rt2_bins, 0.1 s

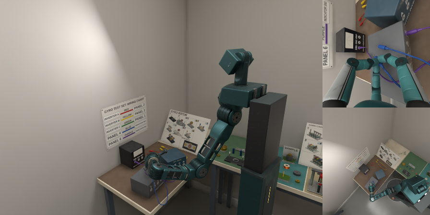R 394 323 147, 62 -38 -68, -58 36 -73, 1, tips 0 -1 144, 11 6 149, -11 6 149. Base. Camera -456 961 867, 72 -62 -31, -67 -75 -4

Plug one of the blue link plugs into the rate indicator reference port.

0 129 128 129 128 128 128 215 128 126 129 128 129 128 128 128 129 128 128 128
